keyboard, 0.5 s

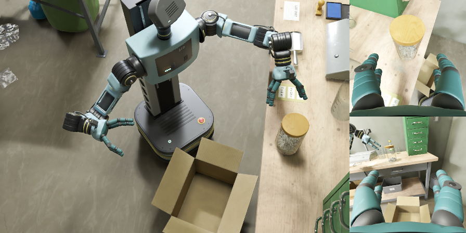R -297 1316 642, 95 11 -28, -29 10 -95, 112, tips 19 -66 131, 19 66 131, -19 66 131, -19 -66 131. L 332 1283 767, 11 72 -69, -99 0 -17, 112, tips 19 66 131, 19 -67 131, -19 -66 131, -19 66 131. Camera 2370, -7 87 48, 100 8 0

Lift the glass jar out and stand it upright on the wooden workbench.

L> a1 r5 w7
